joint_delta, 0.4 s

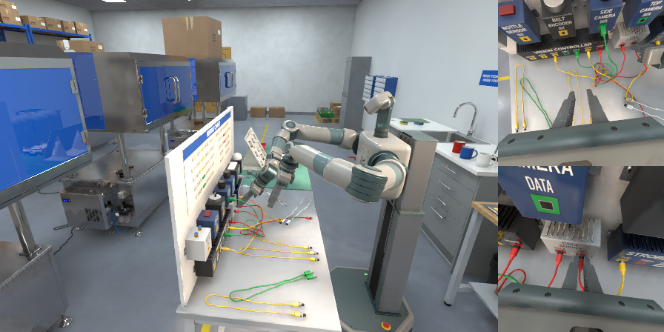R joints 100 2 -122 85 -119 60 100, 754 58 888, 61 -1 -79, -1 -100 0, 12. L joints 116 61 -105 122 -92 80 60, 574 329 1058, 34 -1 -94, 0 -100 1, 30. Torso joints 678. Base. Camera 543 1384 1623, 11 -93 -35, -99 -12 0

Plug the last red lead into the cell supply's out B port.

R494498500476499491485488 L498499499496500499498500 B500500500
